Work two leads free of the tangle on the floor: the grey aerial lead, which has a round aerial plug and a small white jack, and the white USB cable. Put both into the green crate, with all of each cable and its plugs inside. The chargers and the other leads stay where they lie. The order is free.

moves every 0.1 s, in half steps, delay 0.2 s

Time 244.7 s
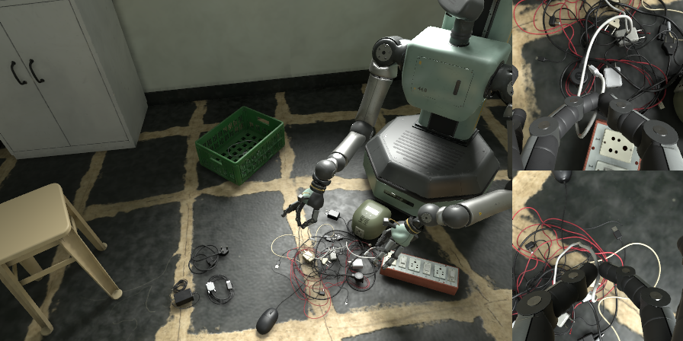C543 R517793486458580458429500571000t500491646i523578645m500508649r477589640e591763583 L587803459441580506519507598000t500508646i523422645m500496648r477422645e702752474

R500450500e499456496 L502450500e496456498
R502456500e498456498 L500456500e498458500
R502458500e498456498 L500458500e498458500
R500458500e498458498 L500458502e498458500
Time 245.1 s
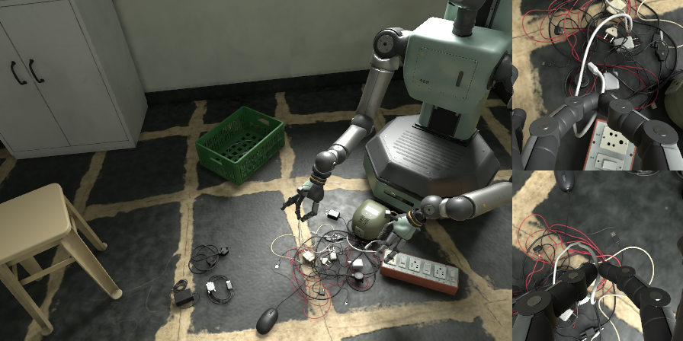C543 R517782486458580458429500571000t500491646i523578645m500508649r477589640e590754583 L587792460441580506519507598000t500508646i523422645m500496648r477422645e702742473

R500456500e498458498 L500456500e498458500
R500458502e500458498 L500456500e498458500
R500456502e500458498 L500456500e498458500
R500458500e498458498 L500458502e498458500
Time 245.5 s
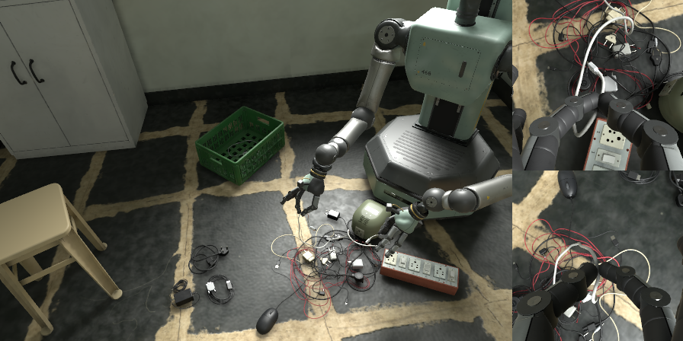C543 R517773485458580458429500571000t500491646i523578645m500508649r477589640e590745583 L587783459441580506518507598000t500508646i523422645m500496648r477422645e702733473

R500456500e498458498 L500456500e498458500
R502458502e500458498 L502458500e498460502
R502456502e500458498 L502456500e498458500
R500458500e498458498 L500458502e498458500
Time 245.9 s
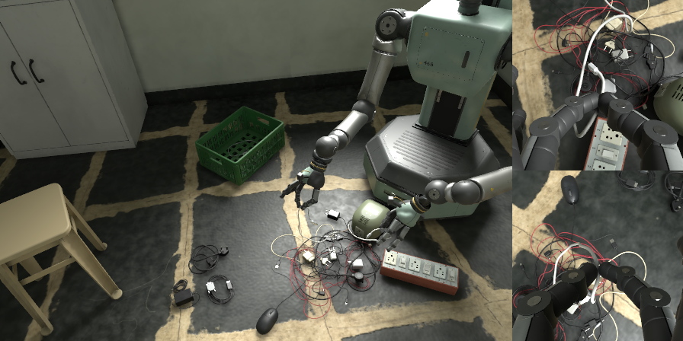C543 R517764486458580458429500571000t500491646i523578645m500508649r477589640e590736583 L587774459441580506519507598000t500508646i523422645m500496648r477422645e702724473

R500458500e498458498 L500456500e496458499
R500456500e498458498 L500458502e496460499
R502458500e498458498 L500458500e498460500
R500460502e500458498 L500460500e498460500
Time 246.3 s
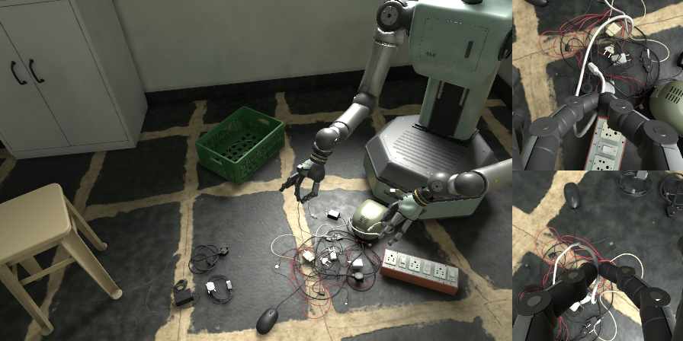C543 R517755486458580458429500571000t500491646i523578645m500508649r477589640e590727583 L587765459441580506519507598000t500508646i523422645m500496648r477422645e702715473

R500458502e500458498 L502458500e498458500
R500456500e498458498 L502458502e498460500
R502458500e498458498 L500458502e498460500
R500458502e498458498 L500456502e496458499
